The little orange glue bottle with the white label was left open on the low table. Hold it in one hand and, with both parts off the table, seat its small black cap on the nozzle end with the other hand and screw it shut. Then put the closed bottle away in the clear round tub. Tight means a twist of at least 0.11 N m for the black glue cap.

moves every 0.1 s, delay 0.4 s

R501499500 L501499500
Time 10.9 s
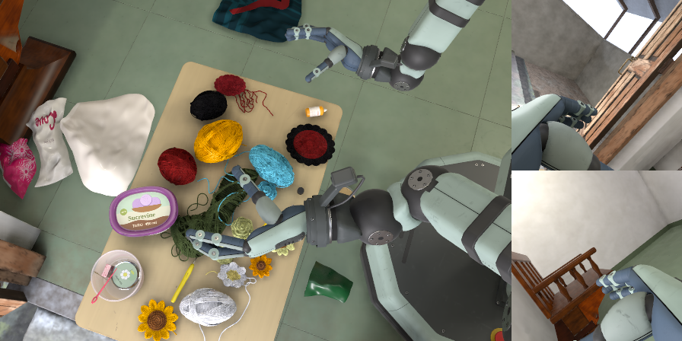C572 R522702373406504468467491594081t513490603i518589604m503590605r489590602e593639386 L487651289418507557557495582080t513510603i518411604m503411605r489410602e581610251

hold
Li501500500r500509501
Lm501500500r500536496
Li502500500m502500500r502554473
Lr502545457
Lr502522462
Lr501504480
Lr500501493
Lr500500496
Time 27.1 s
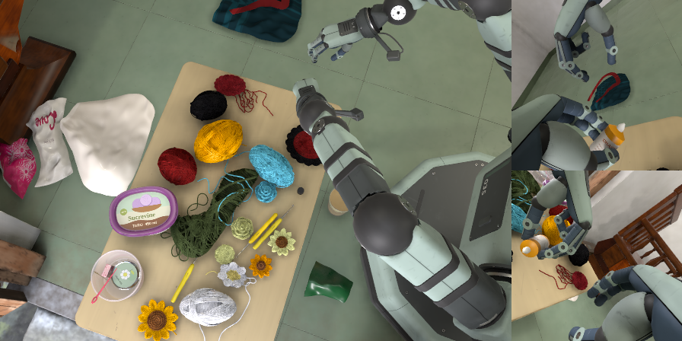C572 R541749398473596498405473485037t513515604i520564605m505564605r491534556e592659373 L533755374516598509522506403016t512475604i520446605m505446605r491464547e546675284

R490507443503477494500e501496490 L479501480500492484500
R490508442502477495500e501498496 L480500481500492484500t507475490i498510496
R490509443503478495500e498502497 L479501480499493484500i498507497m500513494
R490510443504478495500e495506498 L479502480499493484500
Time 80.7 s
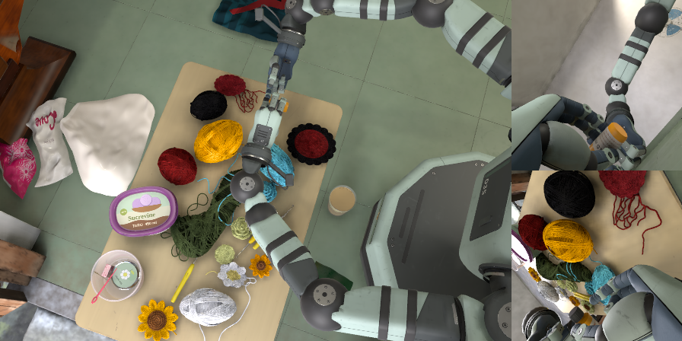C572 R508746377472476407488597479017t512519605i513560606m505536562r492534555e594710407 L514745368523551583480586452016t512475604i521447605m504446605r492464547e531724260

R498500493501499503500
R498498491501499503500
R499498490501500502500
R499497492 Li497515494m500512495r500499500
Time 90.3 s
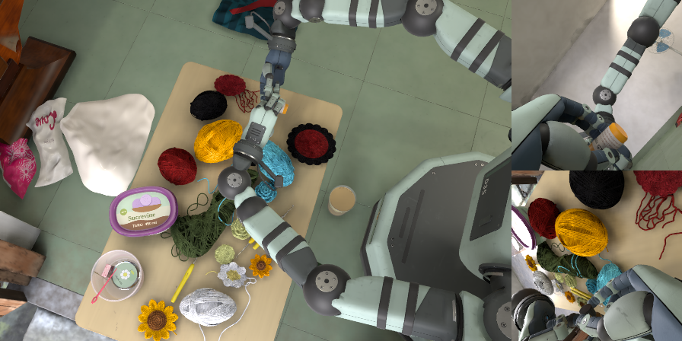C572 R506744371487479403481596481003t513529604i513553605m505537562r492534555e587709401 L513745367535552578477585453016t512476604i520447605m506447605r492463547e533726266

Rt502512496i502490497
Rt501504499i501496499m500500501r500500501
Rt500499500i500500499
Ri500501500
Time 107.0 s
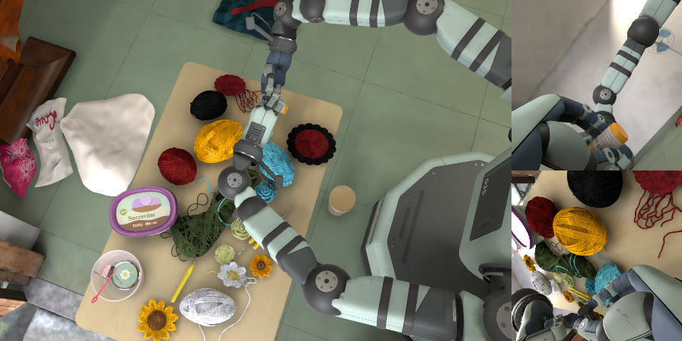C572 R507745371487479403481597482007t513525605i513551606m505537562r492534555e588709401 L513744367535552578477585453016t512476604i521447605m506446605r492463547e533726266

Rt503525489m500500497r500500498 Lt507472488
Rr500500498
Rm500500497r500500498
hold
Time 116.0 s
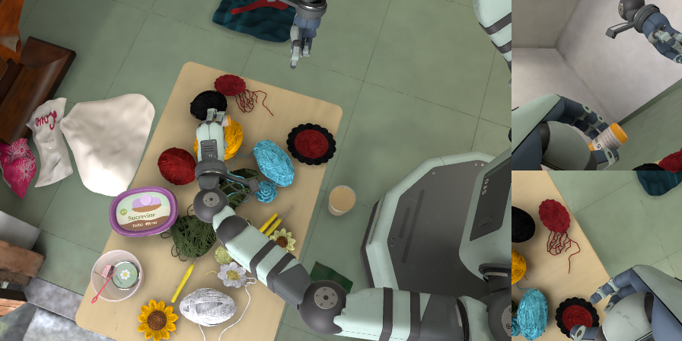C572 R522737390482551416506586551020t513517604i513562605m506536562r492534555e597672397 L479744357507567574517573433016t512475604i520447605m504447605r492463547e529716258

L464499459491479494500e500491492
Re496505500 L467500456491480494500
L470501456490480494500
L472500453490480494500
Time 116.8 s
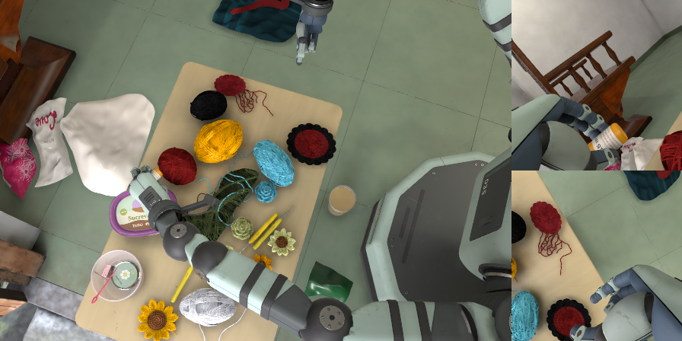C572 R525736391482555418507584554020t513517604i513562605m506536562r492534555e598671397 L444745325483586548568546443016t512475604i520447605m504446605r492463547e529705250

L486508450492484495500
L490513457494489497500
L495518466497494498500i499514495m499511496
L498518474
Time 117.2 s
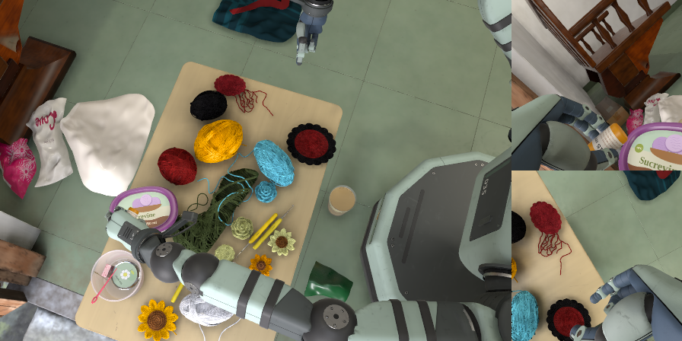C572 R525736391482555418507584554020t513517604i513562605m506536562r492534555e598671397 L434746304480593531586532460016t512475604i520447605m505446605r492463547e529700250

L500514483499499500500
L501507492
hold
L502499500
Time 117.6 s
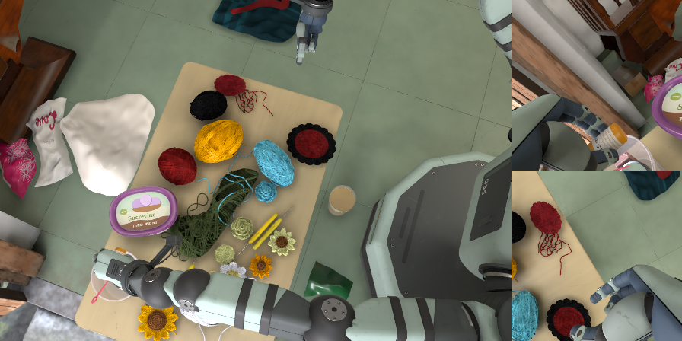C572 R525736391482555418507584554020t513517604i513562605m506536562r492534555e598671397 L428752285481596520593524473016t511475604i518447605m506446605r492463547e529703251

hold
hold
Lt505472488m498512494
hold
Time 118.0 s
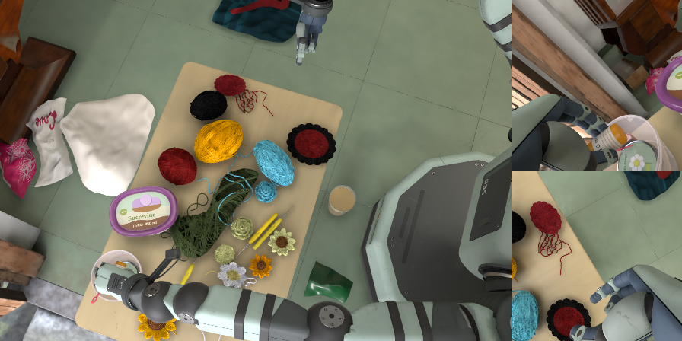C572 R525736391482555418507584555020t513517604i513562605m506536562r492534555e598671397 L428756281480596519593524474016t511475604i519447605m506446606r492463547e529705249

hold
L503498501
hold
hold
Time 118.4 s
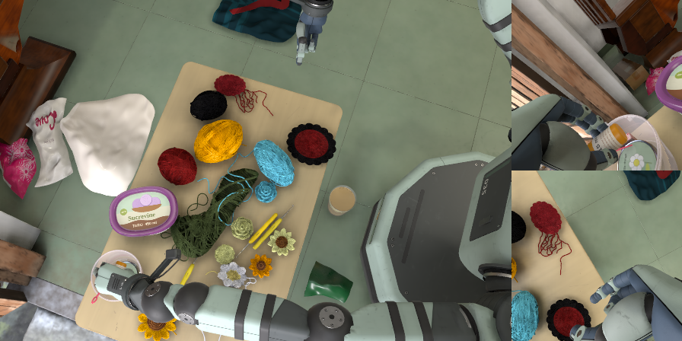C572 R525736391482555418507584554020t513517604i513562605m506536562r492534555e598671397 L428756281480596519593524474016t511475604i519447605m506446606r492463547e529705249

hold
hold
L502500500
L502501500
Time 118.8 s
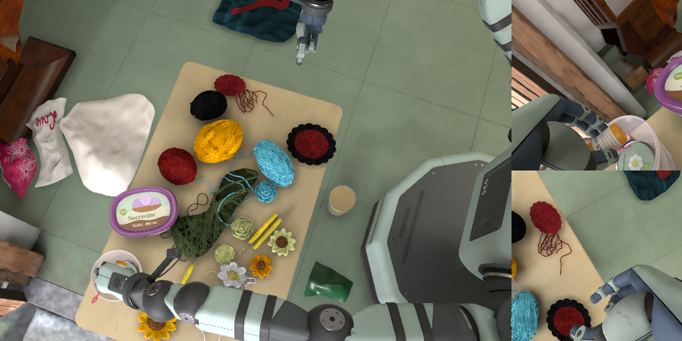C572 R525736391482555418507584554020t513517604i513562605m506536562r492534555e598671397 L428756281480596519593524474016t511475604i519447605m505446605r492463547e529704248

L501502501501500501500
L501503501
L501504501501500501500
L501503502
L501504502501501501500
L501504502
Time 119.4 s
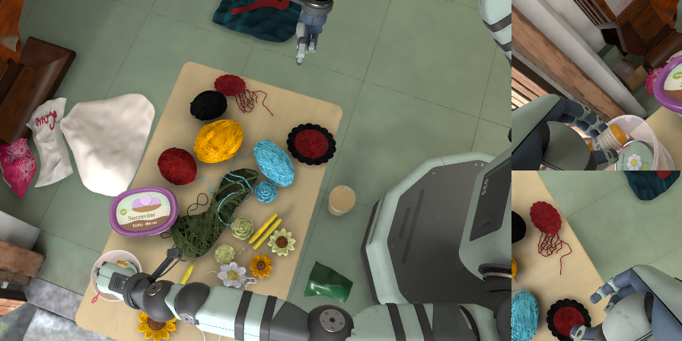C572 R525736391482555418507584554020t513517604i513562605m506536562r492534555e598671397 L428756281480596519593525474016t511475604i519447605m505446605r492463547e529704247

L501505500501500501500
L502504501
L502504500
L501504501
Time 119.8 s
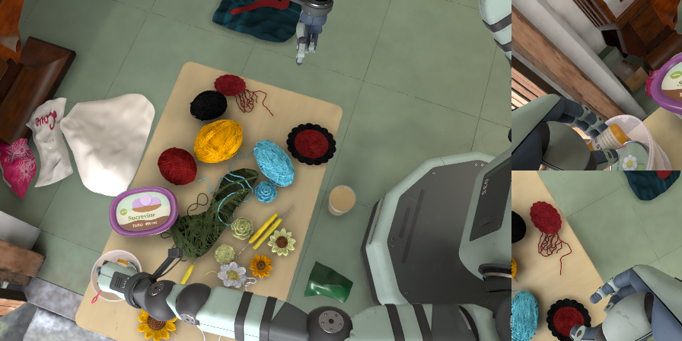C572 R525736391482555418507584554020t513517604i513562605m506536562r492534555e598671397 L428758282479596520593526474016t511475604i519447605m505446605r492463547e529706247

L501505501
L501505500
L501504500
L502504500
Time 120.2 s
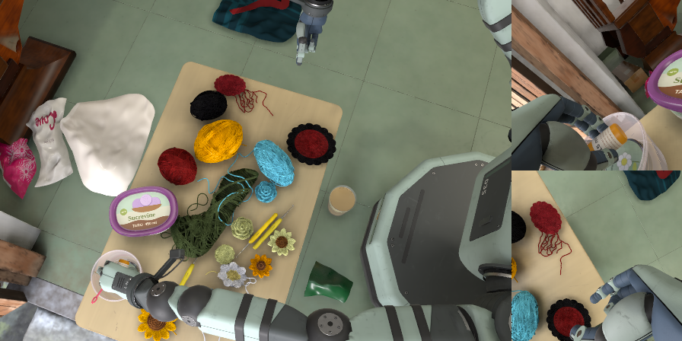C572 R525736391482555418507584555020t513517604i513562605m506536562r492534555e598671397 L428761282478595521593527474016t511475604i519447605m505446605r492463547e529707246

L502504500
L501504499
L501504500
L502504500
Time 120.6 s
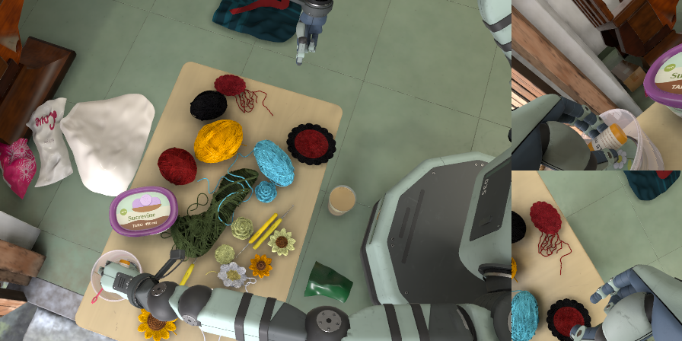C572 R525736391482555418507584555020t513517604i513562605m506536562r492534555e598671397 L428763282478595521593527474016t511475604i519447605m505446605r492463547e529709247

L502503500
L501503499
hold
hold
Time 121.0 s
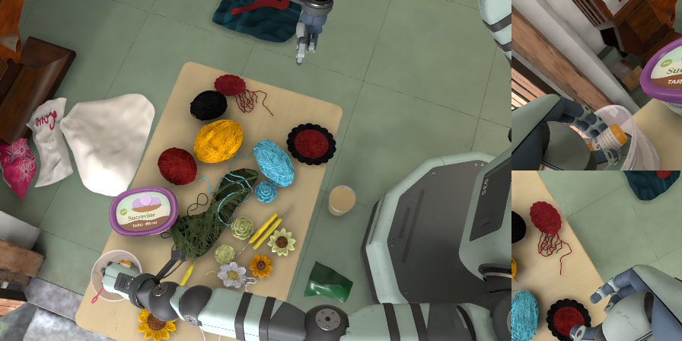C572 R525736391482555418507584554020t513517604i513562605m506536562r492534555e598671397 L428765282478595521593527474016t511475604i519447605m505446605r492463547e529711248

hold
hold
hold
L502500500
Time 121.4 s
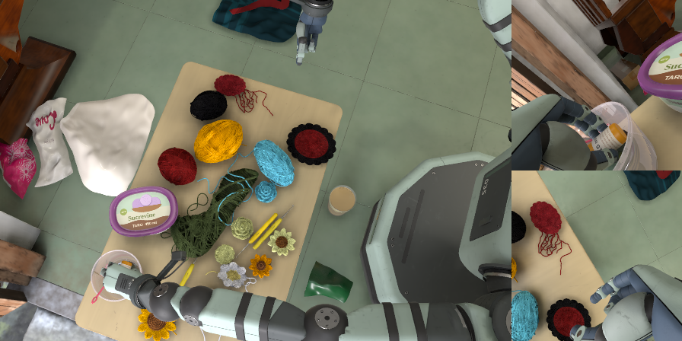C572 R525736391482555418507584554020t513517604i513562605m506536562r492534555e598671397 L428767282478595521593527474016t511475604i519447605m505446605r492463547e529712248

hold
hold
L501499500
hold
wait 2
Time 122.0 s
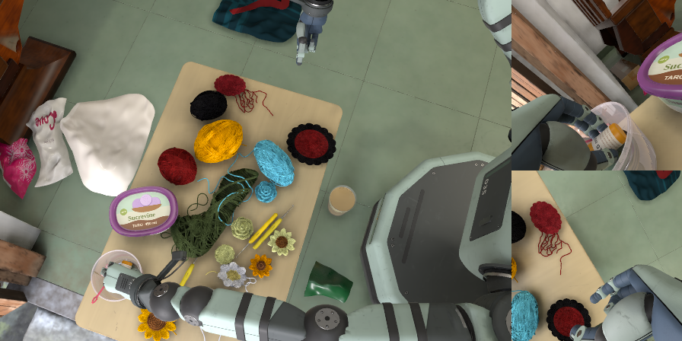C572 R525736391482555418507584554020t513517604i513562605m506536562r492534555e598671397 L428767282478595521593527474016t511475604i519447605m505446605r492463547e529711248

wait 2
Lt503482494i499509497m500508497
Lt501497500i500502500m500501500
Lt500501500i500499500m500499500
hold
Lt500500499i500499499m500499499
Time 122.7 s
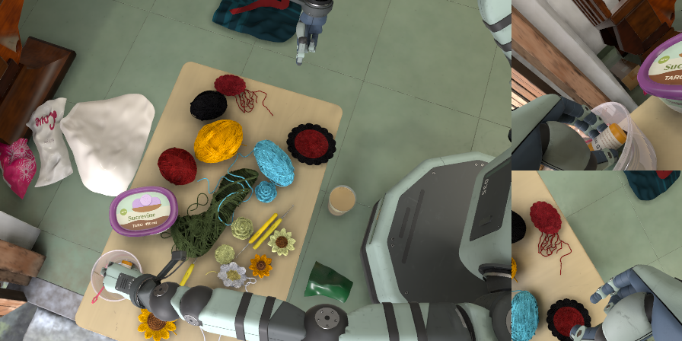C572 R525736391482555418507584554020t513517604i513562605m506536562r492534555e598671397 L428767282478595521593527474016t511475604i519447605m505446605r492463547e529712248

Lt500501500i500499500
Lt500504500i500496500m500496500
Lt500505500i499496500
Lt500505500
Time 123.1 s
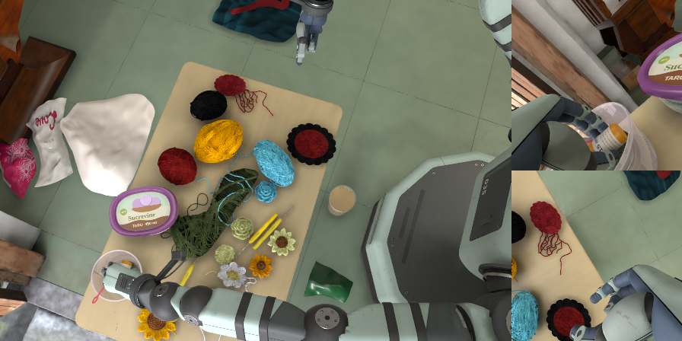C572 R525736391482555418507584554020t513517604i513562605m506536562r492534555e598671397 L428767282478595521593527474019t511477604i519445606m505444606r492463547e529712248

Lt500505500i499500500m500499500
Li500501500m500501500
Lt500504500
Lt500504500
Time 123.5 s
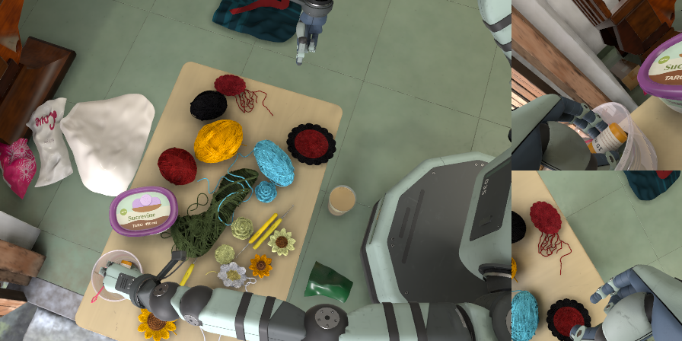C572 R525736391482555418507584554020t513517604i513562605m506536562r492534555e598671397 L428767282478595521593527474023t511478604i519443605m505442605r492463547e529712248

L501499500
hold
hold
L501498499
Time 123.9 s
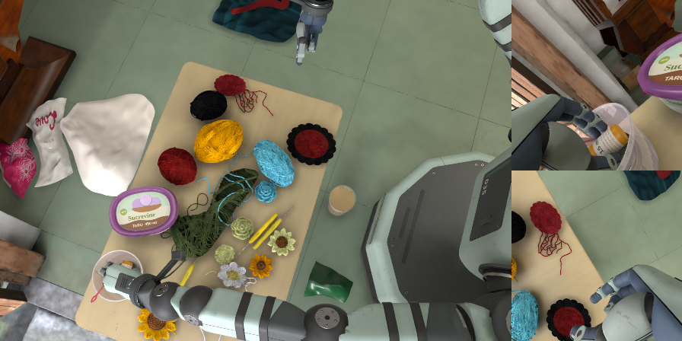C572 R525736391482555418507584554020t513517604i513562605m506536562r492534555e598671397 L428767282478595521593527474026t512481604i518442605m505441605r492463547e529711248

L501496499t500502501
L501492500
L501486500t500499501
L501480500t500497500i501500500r500501503
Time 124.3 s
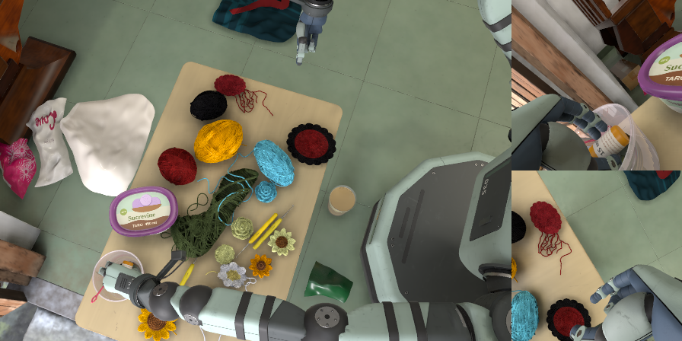C572 R525736391482555418507584554020t513517604i513562605m506536562r492534555e598671397 L428767282478595521593527474027t511482603i518442605m505442605r492463547e529712249

L501473500t501497500r500501504
L501468501t501497500r500501504
L501464503500500501500i501500500r500501504
L501463509501500503500r500501504
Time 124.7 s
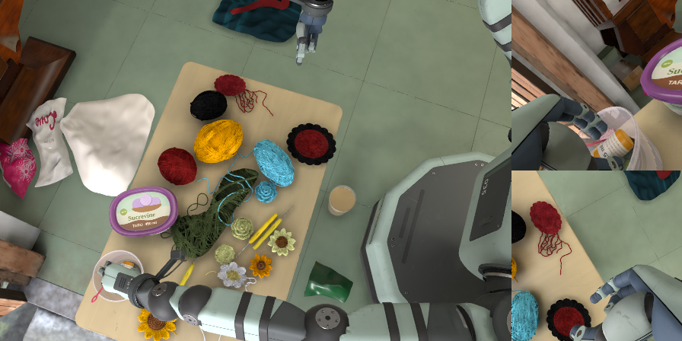C572 R525736391482555418507584554020t513517604i513562605m506536562r492534555e598671397 L428764282478595521593527474029t511484604i518442605m505442605r492463547e529710248

L501467518501500505500r500501504
L501474525502500506500
L502482527502500506500
L502487523502500506500
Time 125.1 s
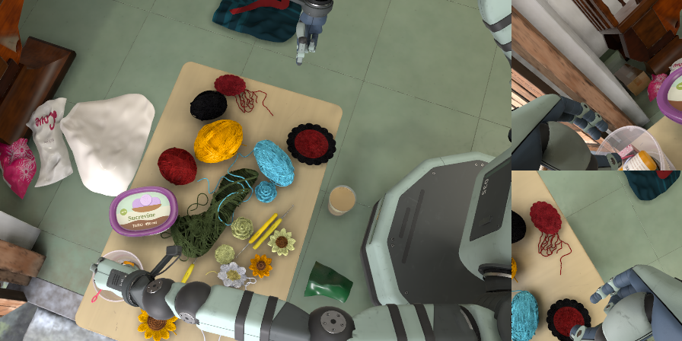C572 R525736391482555418507584554020t513517604i513562605m506536562r492534555e598671397 L428751283478595521593527474026t512480604i519442605m505442605r492465551e529702247

L502492518501500505500
L501494512501500504500
L501496506
hold
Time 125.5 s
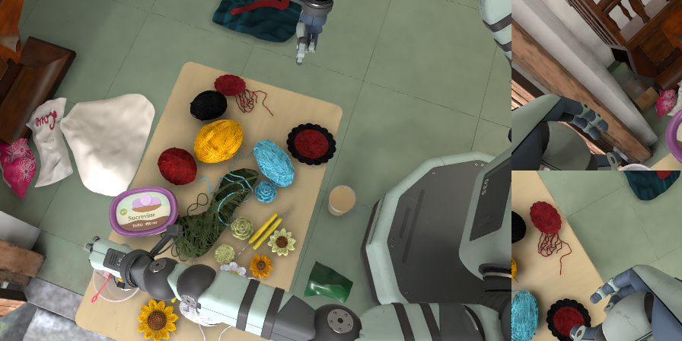C572 R525736391482555418507584554020t513517604i513562605m506536562r492534555e598671397 L428741291471593523591534475025t512480604i520442605m505442605r492466555e530696248

hold
hold
hold
hold
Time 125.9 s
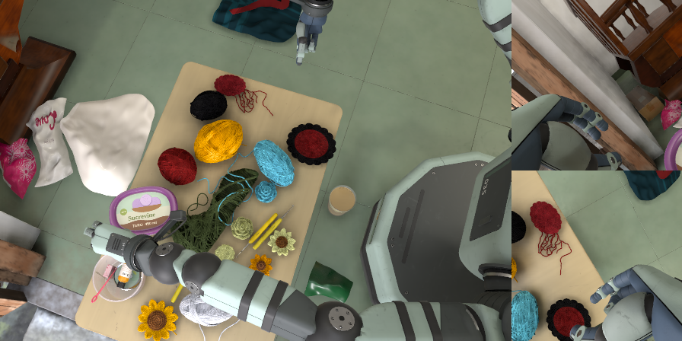C572 R525736391482555418507584554020t513517604i513562605m506536562r492534555e598671397 L428738298465590525588540475025t512480604i520442605m505442605r492466555e530696248

hold
hold
hold
hold
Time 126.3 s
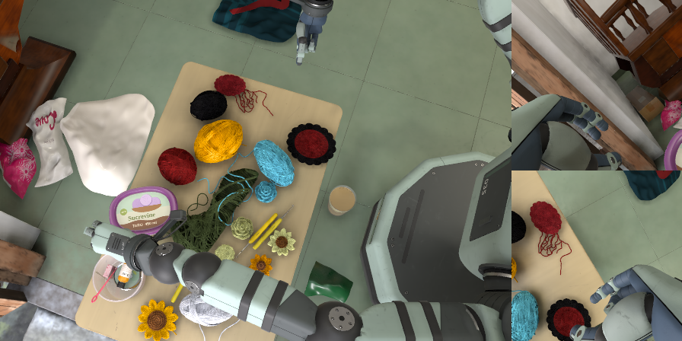C572 R525736391482555418507584554020t513517604i513562605m506536562r492534555e598671397 L428738298465590525588540475025t512480604i520442605m505442605r492466555e530696248

hold
hold
hold
hold
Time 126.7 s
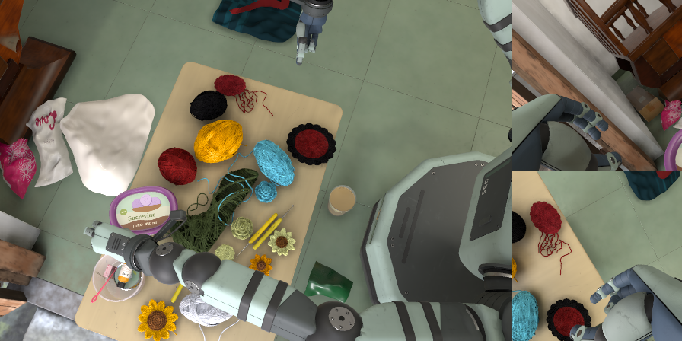C572 R525736391482555418507584554020t513517604i513562605m506536562r492534555e598671397 L428738298465590525588540475025t512480604i520442605m505442605r492466555e530696248

done
